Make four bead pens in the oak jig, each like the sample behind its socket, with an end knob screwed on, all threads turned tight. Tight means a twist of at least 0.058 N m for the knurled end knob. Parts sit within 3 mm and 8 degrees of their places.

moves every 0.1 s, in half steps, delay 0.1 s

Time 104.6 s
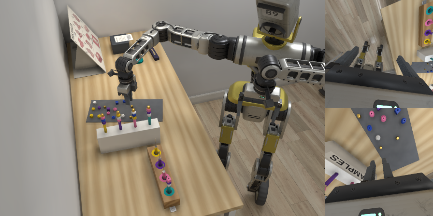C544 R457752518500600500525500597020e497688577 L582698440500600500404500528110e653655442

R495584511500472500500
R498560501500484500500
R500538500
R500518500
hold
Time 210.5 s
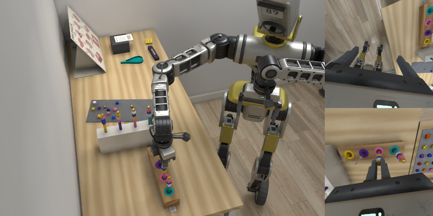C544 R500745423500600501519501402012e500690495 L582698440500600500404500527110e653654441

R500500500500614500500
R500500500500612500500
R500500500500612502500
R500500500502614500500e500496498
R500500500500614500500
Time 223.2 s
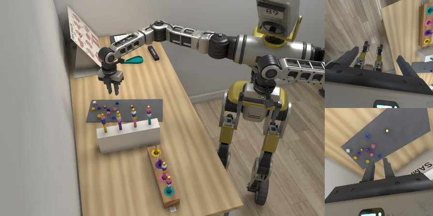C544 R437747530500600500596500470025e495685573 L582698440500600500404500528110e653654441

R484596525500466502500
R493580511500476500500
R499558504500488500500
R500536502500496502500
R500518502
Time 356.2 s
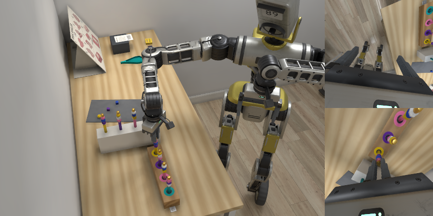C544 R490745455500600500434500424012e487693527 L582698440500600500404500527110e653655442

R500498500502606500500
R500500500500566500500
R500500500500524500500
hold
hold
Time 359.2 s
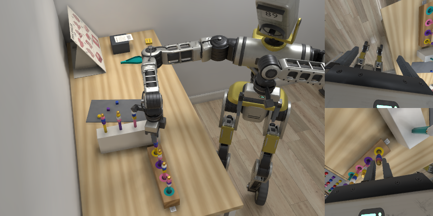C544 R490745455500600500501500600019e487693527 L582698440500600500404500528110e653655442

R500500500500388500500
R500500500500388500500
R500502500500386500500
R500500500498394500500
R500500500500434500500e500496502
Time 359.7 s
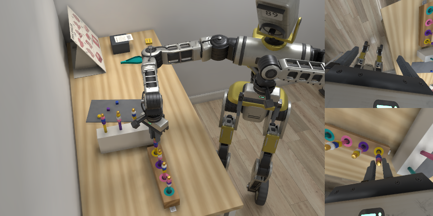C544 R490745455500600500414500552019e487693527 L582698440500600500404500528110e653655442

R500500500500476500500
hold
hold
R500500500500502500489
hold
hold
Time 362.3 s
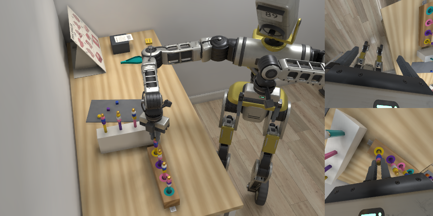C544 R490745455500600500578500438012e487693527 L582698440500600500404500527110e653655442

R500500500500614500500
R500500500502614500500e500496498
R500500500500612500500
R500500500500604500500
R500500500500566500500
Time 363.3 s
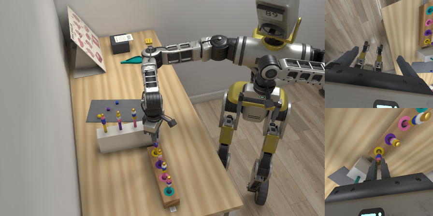C544 R490745455500600500464500407012e487693527 L582698440500600500404500528110e653655442

R500500500500544500500
hold
hold
hold
R500500500500532500500
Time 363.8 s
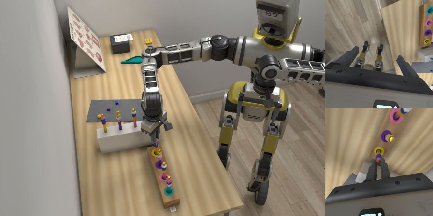C544 R490745455500600500442500419012e487693527 L582698440500600500404500527110e653655442

R500500500500558500500
R500500500500542500500
R500500500500516500500
hold
hold
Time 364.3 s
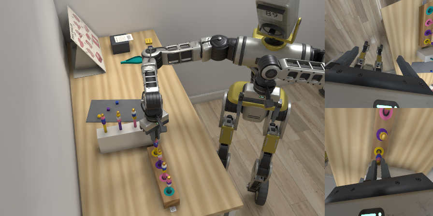C544 R490745455500600500422500438012e487694527 L582698440500600500404500528110e653655442

R500500500500500500509
hold
hold
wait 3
R500500500500500500509
R500500500500500500509
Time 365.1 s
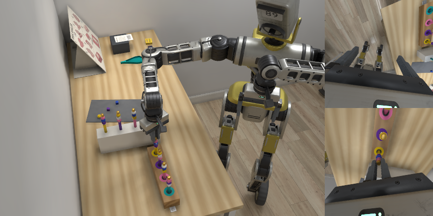C544 R490745455500600500422500438013e487694527 L582698440500600500404500528110e653655442

R500500500500500500509
R500500500500500500509
hold
R500500500500500500509
R500500500500500500510
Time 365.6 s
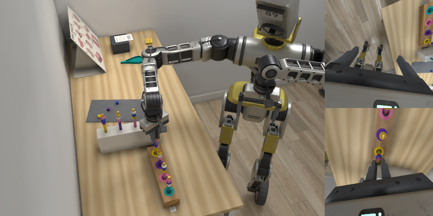C544 R490745455500600500422500438013e487694527 L582698440500600500404500528110e653655442

R500500500500500500506
hold
hold
hold
hold
R500484500500500500521
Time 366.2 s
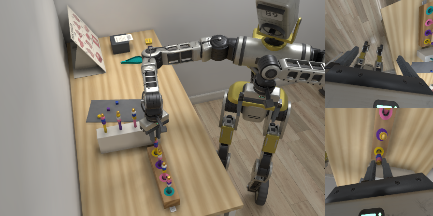C544 R490745455500600500422500438019e487694527 L582698440500600500404500528110e653655442

R501466502
R513452513e497482512
R528448531500498500500e495476523
R542452551500482500500
R551460563502466500500
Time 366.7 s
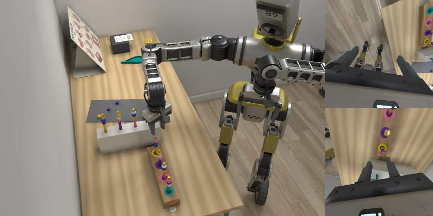C544 R496733461500600500425500434040e486689533 L582698440500600500404500527110e653655442

R556466568502454500500
R556472566500450498500
R550478559500458498500
R542482549500468498500
R531488536502478499500
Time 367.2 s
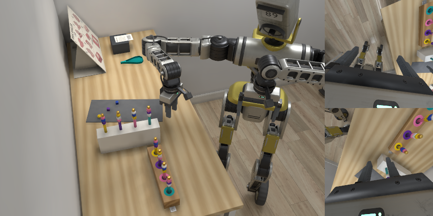C544 R510726478500600500456500410040e486687544 L582698440500600500404500528110e653655442

R519492523502488500500
R508498510500494500500
hold
hold
R500500500
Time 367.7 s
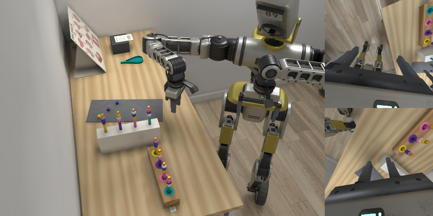C544 R512725481500600500461500408040e487687546 L582698440500600500404500528110e653655442

hold
hold
hold
hold
hold
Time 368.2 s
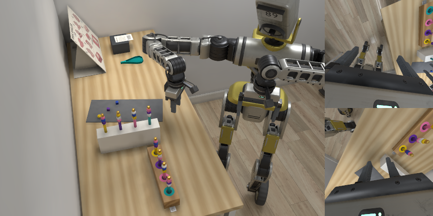C544 R512725481500600500461500408040e486687546 L582698440500600500404500528110e653655442

hold
hold
hold
hold
hold
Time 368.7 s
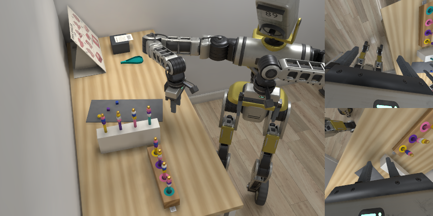C544 R512725481500600500461500408040e486687546 L582698440500600500404500528110e653655442

done
